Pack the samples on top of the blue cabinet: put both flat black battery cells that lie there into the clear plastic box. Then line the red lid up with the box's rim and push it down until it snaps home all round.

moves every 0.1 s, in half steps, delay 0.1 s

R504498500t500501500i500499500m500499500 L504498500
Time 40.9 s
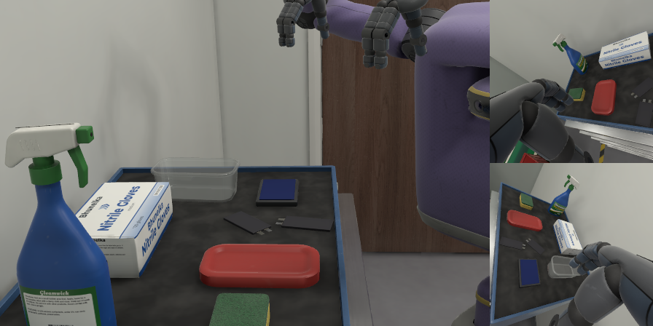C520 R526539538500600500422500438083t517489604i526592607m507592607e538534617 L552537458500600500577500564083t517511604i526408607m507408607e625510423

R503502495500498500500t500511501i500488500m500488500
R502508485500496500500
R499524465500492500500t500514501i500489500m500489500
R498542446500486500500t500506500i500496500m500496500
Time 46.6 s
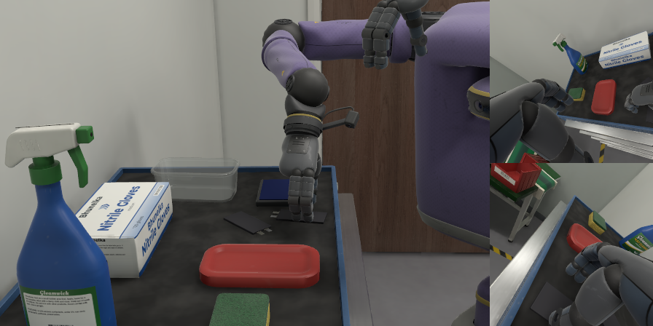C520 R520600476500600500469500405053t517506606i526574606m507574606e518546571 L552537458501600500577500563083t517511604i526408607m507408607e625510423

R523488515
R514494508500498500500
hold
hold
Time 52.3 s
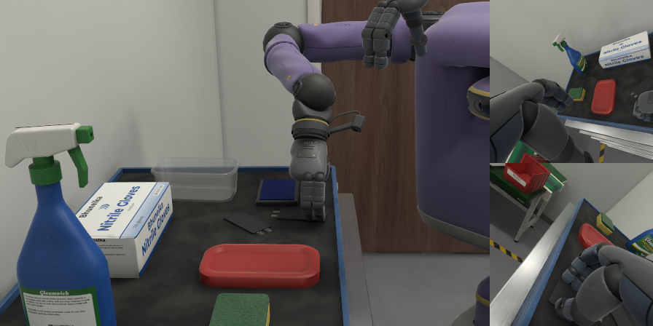C520 R524604478500600501474501404022t517521605i526559606m507559606e518548574 L552537457501600500577500564083t517511604i526408607m507408607e625510423

R477424517496498486500
R463406525495498481500
R452400533494498478500
R438412541493496475500
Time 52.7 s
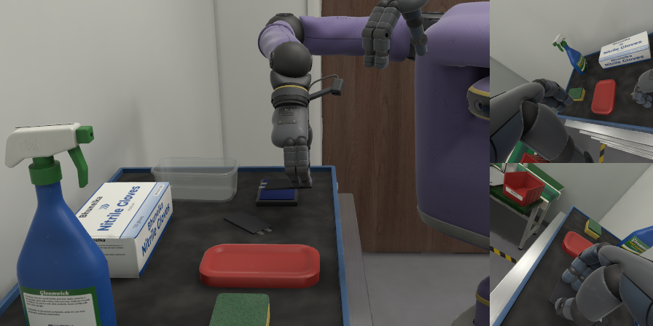C520 R517587483512599499474502403022t517521605i526559606m507559606e519544580 L552537458501600500577500563083t517511604i526408607m507408607e625510423

R427432548492496473500
R414460555493496471500e501504510
R406482562495496472500
R411492560495496476500
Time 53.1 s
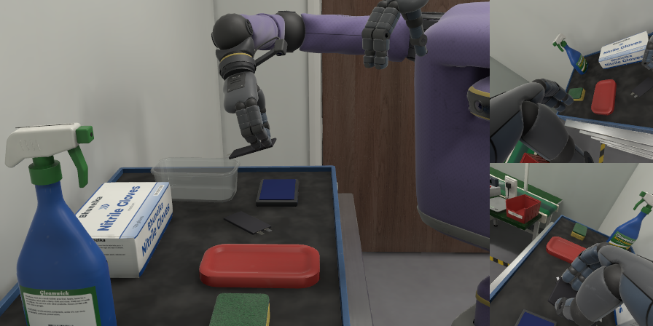C520 R500575494532595494477502403022t517521605i526559606m507559606e520543586 L552537458501600500577500564083t517511604i526408607m507408607e625510423

R419498555496496479500
R427502548496498482500
R438508541495498484500
R445514536497498485500
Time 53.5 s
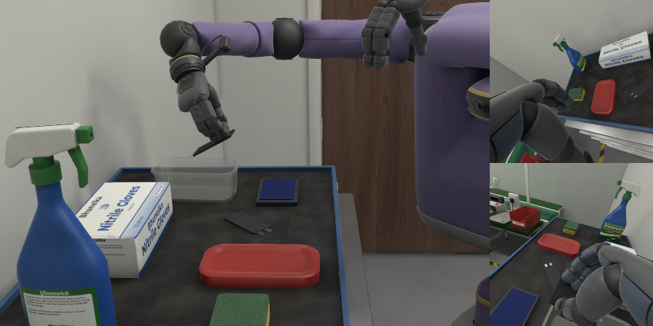C520 R482575506547588492480502402022t517521605i526559606m507559606e519546581 L552537458501600500577500563083t517511604i526408607m507408607e625510423

R460516526499500490500
R477516517499500493500
R492508509
hold
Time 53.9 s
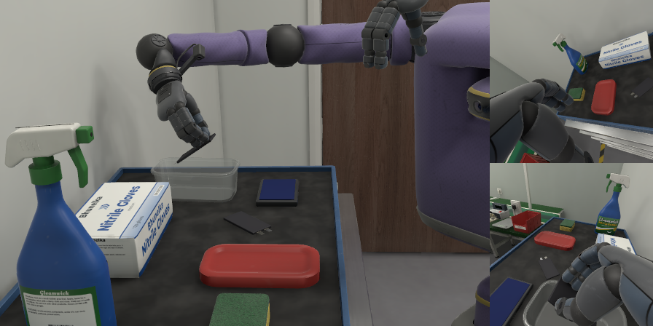C520 R474579511554583491481502402022t517521605i526559606m507559606e518548571 L552537458501600500577500564083t517511604i526408607m507408607e625510423

hold
hold
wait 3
R506510501
R506522501
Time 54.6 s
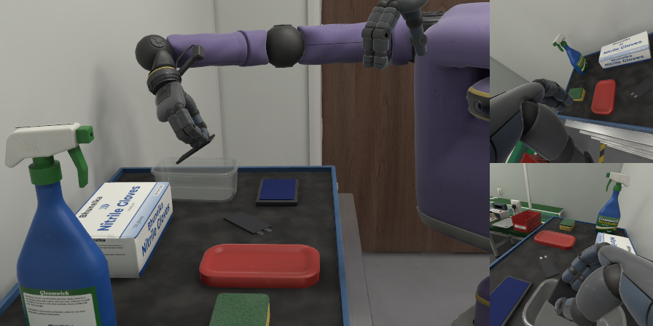C520 R474580511554584491481502402022t517521605i526559606m507559606e518548570 L552537458501600500577500564083t517511604i526408607m507408607e625510423

R505536503497502501500
R505542503e498516499
R505540503
R504528500
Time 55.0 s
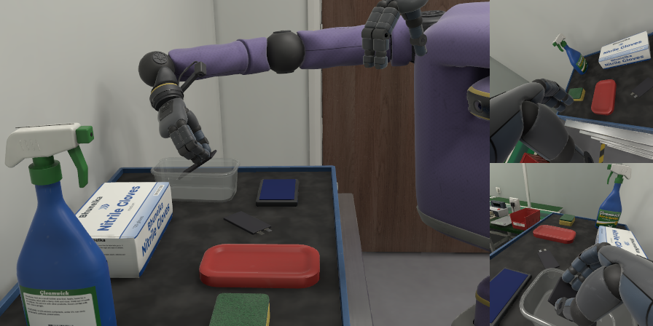C520 R474588511554584490481501402022t517521605i526559606m507559606e518552572 L552537458501600500577500563083t517511604i526408607m507408607e625510423

R505520498
R504510500i500494498
R504504500t500505499i500497499m500500499
Rt500499500i500502500m500503500
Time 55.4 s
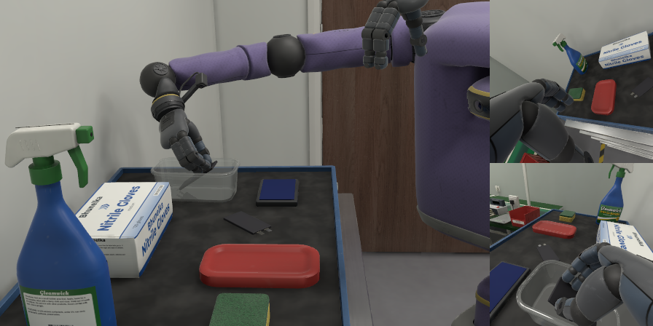C520 R474593511554584490480501402022t517521605i526559606m507559606e518554572 L552537458501600500577500563083t517511604i526408607m507408607e625510423

Rt500495500i500505500m500506500
Rt500494500i500506500
Ri500504500
hold
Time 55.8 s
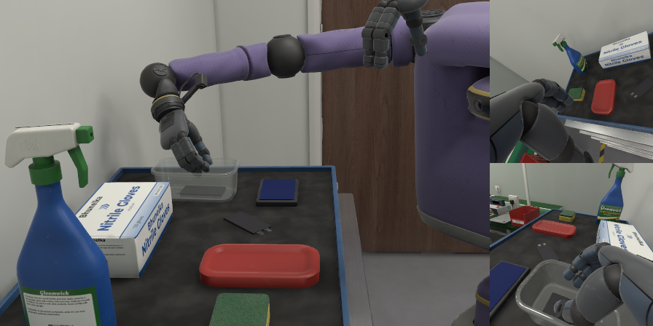C520 R474593511554584490480501402031t517517605i526564606m507564606e518554572 L552537458501600500577500564083t517511604i526408607m507408607e625510423

hold
Rt499498501
hold
hold
hold
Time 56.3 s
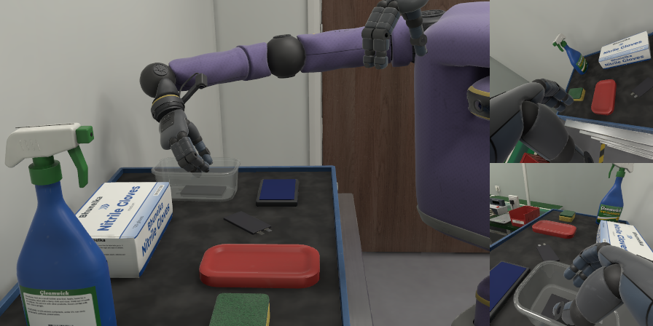C520 R474593511554584490480501402034t517515606i526565606m507565606e518554572 L552537458501600500577500564083t517511604i526408607m507408607e625510423

R504486500
R505474498t500493500i500506500m500506500
R512460491502506505500t500492499i500508500m500508500
R521450480505514512500
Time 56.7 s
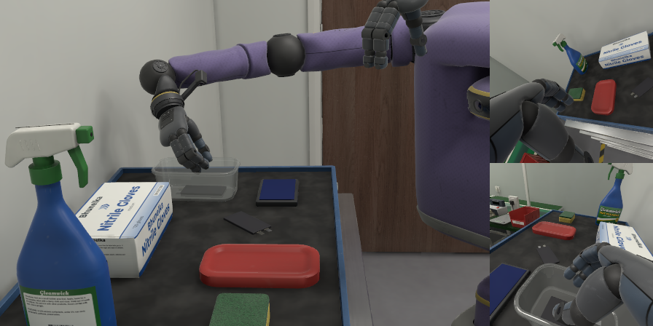C520 R474591511554584490480501402037t516513606i526566606m507566606e518553572 L552537458501600500577500564083t517511604i526408607m507408607e625510423

R530456464508522518500t500497500
R536470452509528521500
R539480444511530522500
R543492435513534526500e503462511
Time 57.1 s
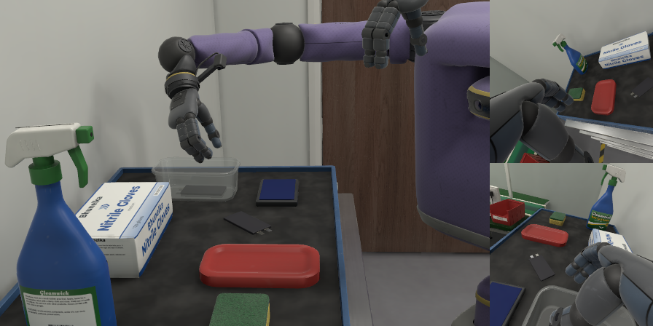C520 R479583504541590487465503406050t516507606i526573606m507573606e520548583 L552537458501600500577500563083t517511604i526408607m507408607e625510423

R549504429515536527500e501454494
R549520433516538525500e497464473
R544536438518538526500
R538550445519536524500
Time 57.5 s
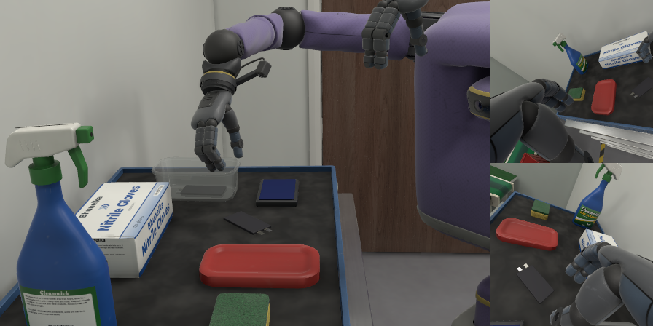C520 R488584489520598490442503419050t516507606i526573606m507573606e520540583 L552537458501600500577500564083t517511604i526408607m507408607e625510423

R528558458516532520500
R518558471514526517500
R512542484508516509500
R507522495503508504500
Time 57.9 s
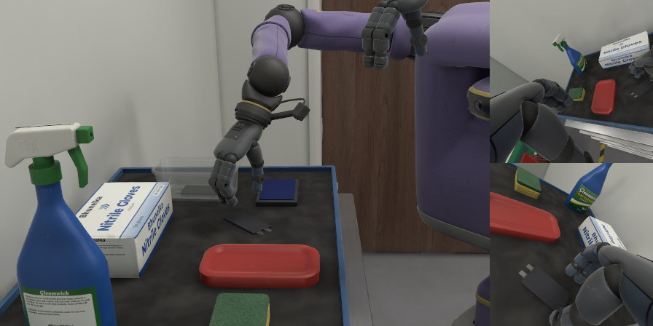C520 R493597480502600499424501435050t516507606i526573606m507573606e519539570 L552537457501600500577500564083t517511604i526408607m507408607e625510423

R503506499
hold
hold
hold
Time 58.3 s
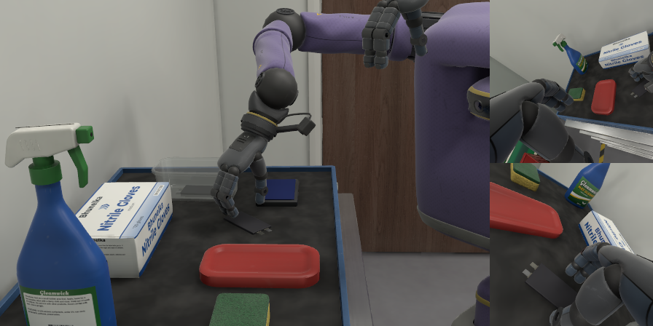C520 R493600479501600500422501437050t516507606i526573606m507573606e518540568 L552537458501600500577500564083t517511604i526408607m507408607e625510423

hold
hold
R501498503
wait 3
R503498499
R503502499
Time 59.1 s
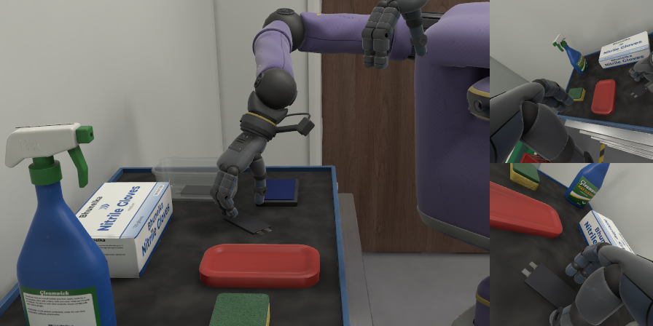C520 R493600479501600500422501437050t516507606i526573606m507573606e518540568 L552537458501600500577500564083t517511604i526408607m507408607e625510423

R504506497502500501500
R502506497
R502506497
R504506497500502500500
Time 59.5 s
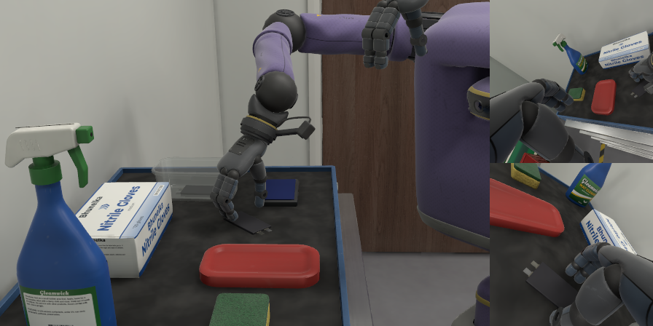C520 R493602479501600501422501437050t516507606i526573606m507573606e518541567 L552537458501600500577500564083t517511604i526408607m507408607e625510423

R505506496
R504504497
R503506499
R502506501
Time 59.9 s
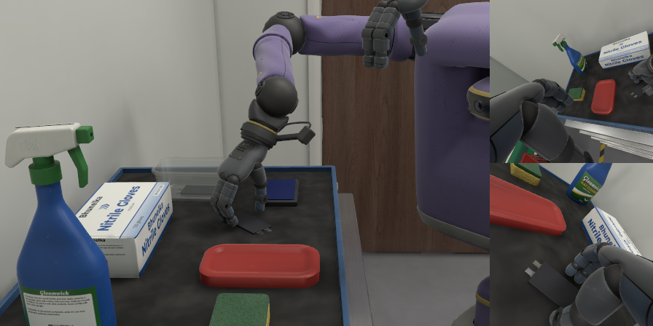C520 R493604478501600501421501438050t516507606i526573606m507573606e518542566 L552537458501600500577500563083t517511604i526408607m507408607e625510423

R503506499
R503506499
R504496500
hold
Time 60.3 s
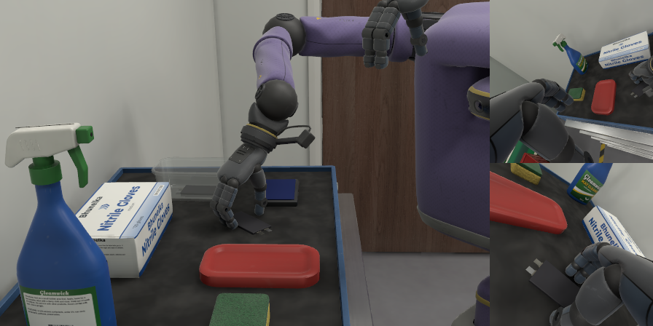C520 R493605478500600501421501438050t516507606i526572606m507572606e518543566 L552537458501600500577500563083t517511604i526408607m507408607e625510423

hold
hold
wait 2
Rt500505499i500495500m500495500
hold
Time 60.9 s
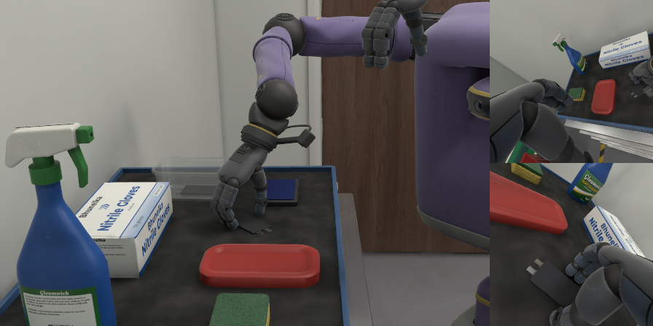C520 R493605478501600501421501438050t516507606i526573606m507573606e518543566 L552537458501600500577500564083t517511604i526408607m507408607e625510423

Rt500505500i500495500m500495500
Rt500505500i500495500m500495500
Ri500495500m500495500
Rt500504500i500495500m500495500
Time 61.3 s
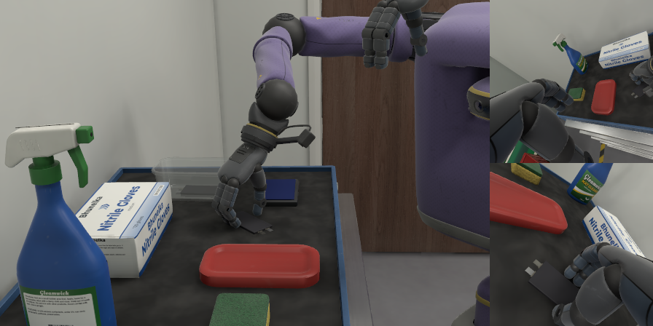C520 R493605478501600501421501438037t517514605i526566606m507566606e518543566 L552537458501600500577500564083t517511604i526408607m507408607e625510423

Rt500503500i500495500m500495500
Rt500499500i500501500m500498500
Rt501504500i500498500
Rt501506499i500497499
Rt501508499i500496499m500498499
Ri500495499m500497499
hold
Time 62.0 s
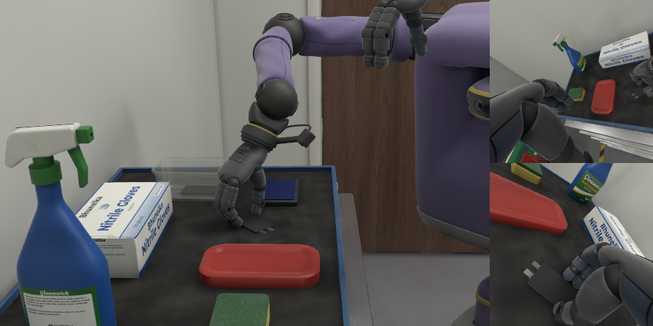C520 R493605478501600501421501438030t517517605i526563606m507563606e518543566 L552537458501600500577500564083t517511604i526408607m507408607e625510423

Rt500504500m500498500
Rt500505499i500496499
Rt500506499i500496499m500498500
Rt500506499i500496499
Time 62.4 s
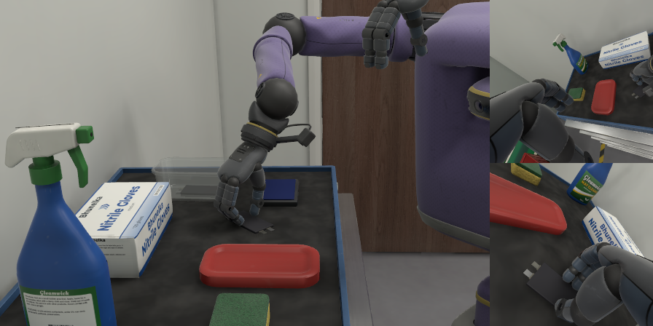C520 R493604478501600501421501438023t517521605i526559606m507559606e518542566 L552537458501600500577500564083t517511604i526408607m507408607e625510423

Rt500507499i500495499
Rt501508499m500498500
Rt501509498i500494498
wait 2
R502492501
R501478503502496501500
R497450510506488506500
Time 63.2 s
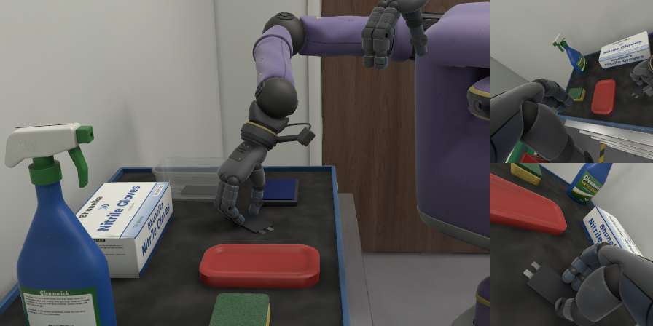C520 R493603478501600501422501438022t517521605i526559606m507559606e518542566 L552537457501600500577500564083t517511604i526408607m507408607e625510423

R495424518511480513500
R490404526516470520500
R482398536520464525500e510450526 Le497502501
R474412550521460528500
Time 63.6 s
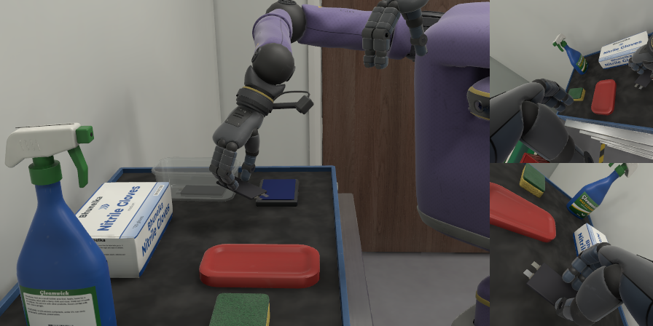C520 R490587483488599510434499425022t517521605i526559606m507559606e519536570 L552537458501600500577500564083t517511604i526408607m507408607e625510423

R466434564522456531500
R456464583519456531500
R450486593515458534500
R453506588512462532500e519520580
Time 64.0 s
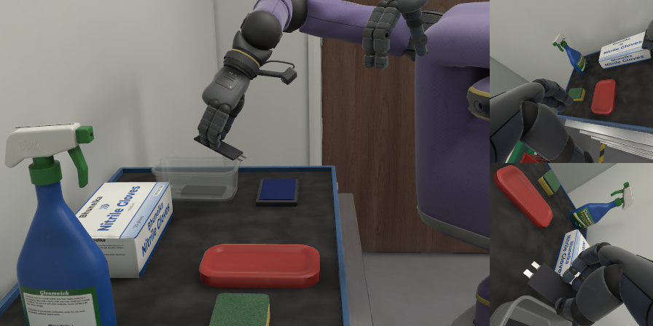C520 R480575498462591516461500408022t517521605i526559606m507559606e522531583 L552537457501600500577500563083t517511604i526408607m507408607e625510423

R463514571510468526500
R477516545508478518500
R489514524504488509500
R498508508503494504500
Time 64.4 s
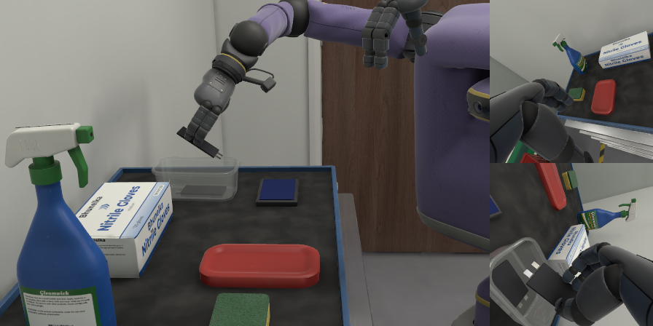C520 R472578512444582512481501402022t517521605i526559606m507559606e525536598 L552537458501600500577500563083t517511604i526408607m507408607e625511423

hold
hold
hold
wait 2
R504496497499500502500
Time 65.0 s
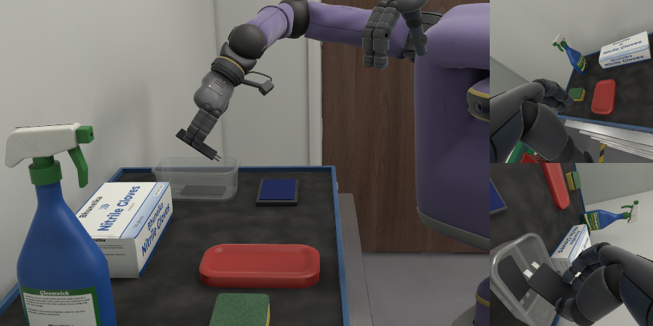C520 R472579512443582512483502402022t517521605i526559606m507559606e526536599 L552537458501600500577500563083t517511604i526408607m507408607e625511423

hold
hold
hold
R504508500
R504522500
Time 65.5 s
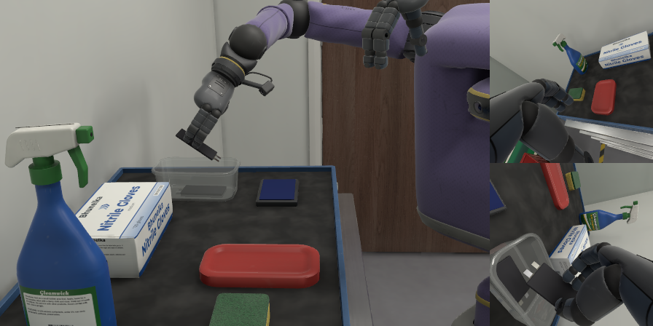C520 R472579512443581511483501402022t517521605i526559606m507559606e526536599 L552537458501600500577500563083t517511604i526408607m507408607e625511423

R504536500
R503544502498498499500
R503542502
R503532502500500500500
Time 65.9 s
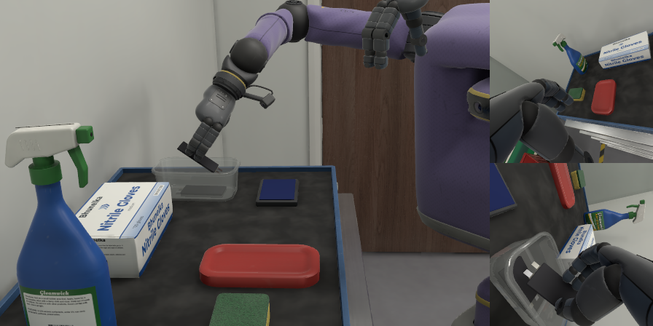C520 R472587512443582510483501401022t517521605i526559606m507559606e525539599 L552537458501600500577500564083t517511604i526408607m507408607e625511423

R504520500
R504510497i500494498
R504504497t500505499i500497499m500500499
Rt500499500i500502500m500503500
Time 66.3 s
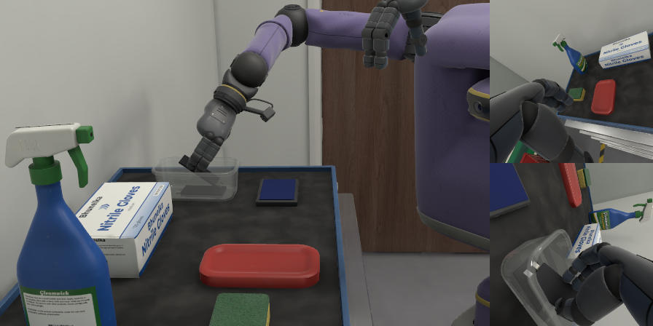C520 R472593512443582510483501401022t517521605i526559606m507559606e525541599 L552537458501600500577500564083t517511604i526408607m507408607e625511423

Rt500495501i500505501m500506501
Rt500494501i500506501
hold
Rt500497500
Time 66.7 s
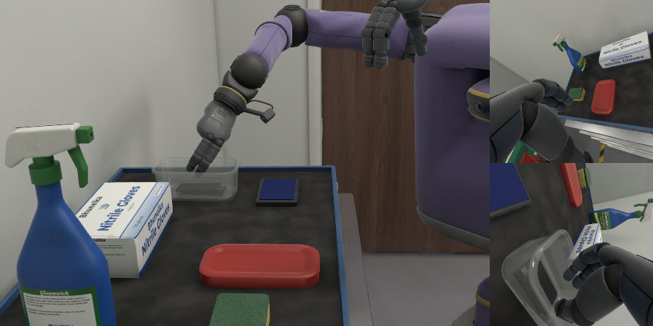C520 R472593512443582510483501401030t517518606i526564607m507564607e525541599 L552537458501600500577500564083t517511604i526408607m507408607e625511423

Rt500498500
Rt500498500
hold
hold
Rt500498500
hold
Rt500497500
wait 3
R503498502
hold
Rt499497500
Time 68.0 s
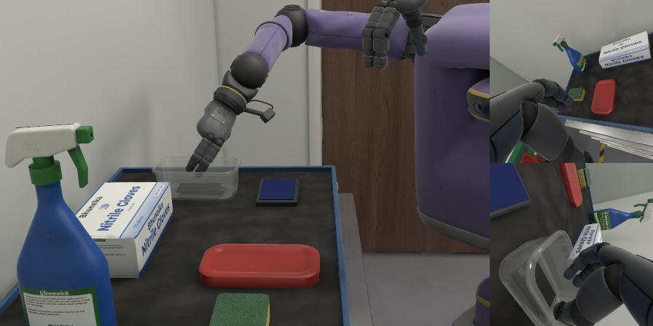C520 R472593512443582510483501401034t517516606i526565607m507565607e525541599 L552537458501600500577500563083t517511604i526408607m507408607e625511423

hold
Rt500497499i500500499
hold
R502492501
R503484502t500497500
R506468494500500500500t500484500i500514500m500513500
R510454483500500496500t500478500i500525500m500524500
